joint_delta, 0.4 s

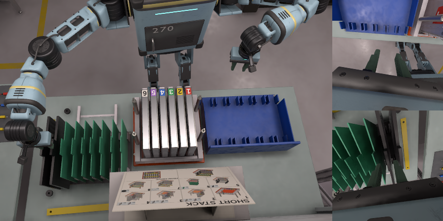R joints 103 58 -94 48 92 -91 -4, 509 -596 1068, 0 0 -100, -10 -99 0, 30. L joints 129 62 -112 136 103 -84 55, 299 253 1100, 0 0 -100, -27 -96 0, 39. Torso joints 513. Base. Camera 843 -173 2119, -36 7 -93, 17 99 1

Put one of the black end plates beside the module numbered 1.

R500499500497500500499500 L500499500500500500500500 B500510496
